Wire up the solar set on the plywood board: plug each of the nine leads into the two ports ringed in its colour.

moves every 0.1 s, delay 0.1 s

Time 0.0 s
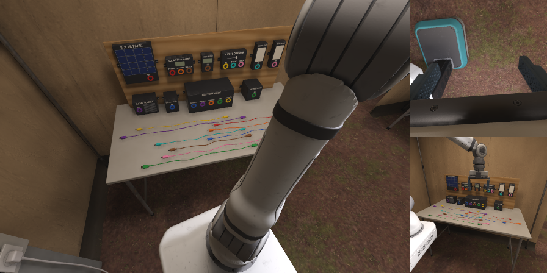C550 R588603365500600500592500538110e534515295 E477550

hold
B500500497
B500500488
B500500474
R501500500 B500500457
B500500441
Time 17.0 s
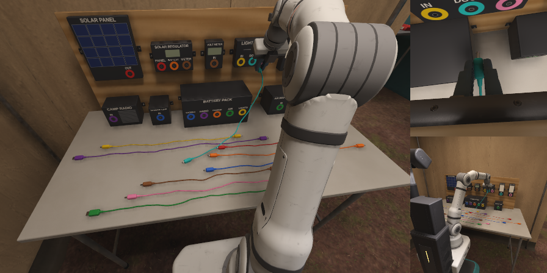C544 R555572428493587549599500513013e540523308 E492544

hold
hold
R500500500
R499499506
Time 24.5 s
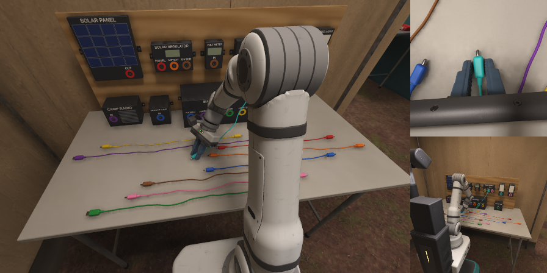C544 R490635363461586469437500578014e525524311 E492544

hold
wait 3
R501488501500501500500
R503474503500503500500
R514464511501509500500
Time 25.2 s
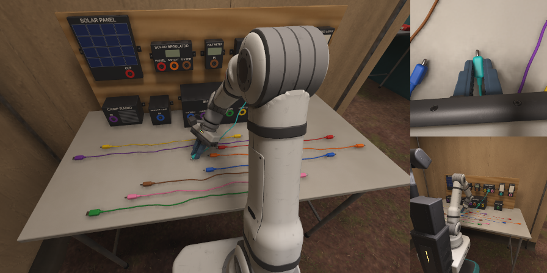C544 R490632363460586469438500579013e525523308 E492544

R526464519501516500500
R540466529501523501500
R548468535502528501500
R552471538502531501500
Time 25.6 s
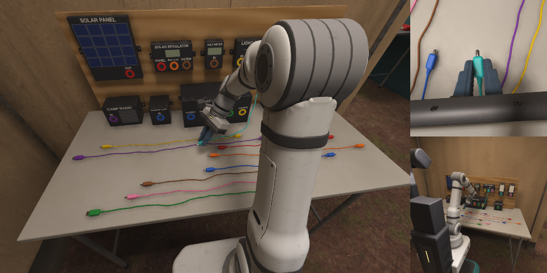C544 R502618372453586481459498591013e532520302 E492544

R552472538503531500500
R553472539503531500500
R555472540503532500500
R556474540503533499500
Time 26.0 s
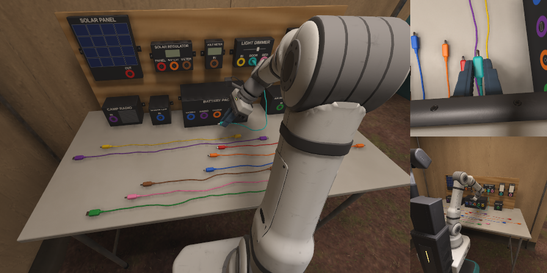C544 R523606387449586506502494600013e538519299 E492544

R557476539503533499500
R557477539503532499500
R559478540502532498500
R559479540502533498500
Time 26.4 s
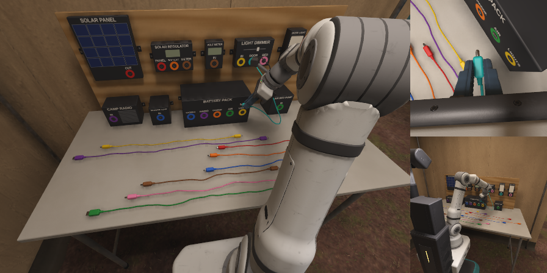C544 R547596402458586530545491589013e543520301 E492544

R560480540502533497500
R560481539502533497500
R561481539502533497500
R562482539502534497500
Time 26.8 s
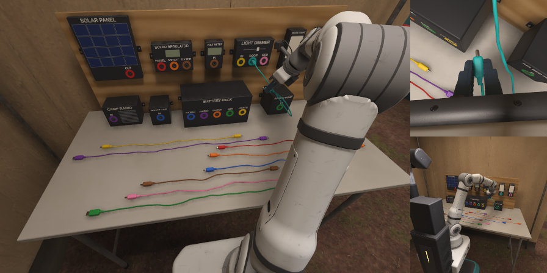C544 R571588418479586546580488559013e548524307 E492544

R560482537502533497500
R552486532501529497500
R541488525501523497500
R523494515501513498500
